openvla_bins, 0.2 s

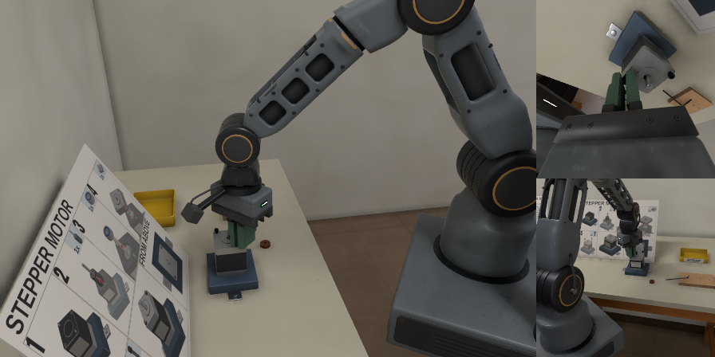R -45 105 784, 0 88 47, -81 -27 52, 6. Base. Camera 560, -1 -88 -47

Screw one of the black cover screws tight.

128 128 128 129 208 171 0 128 128 128
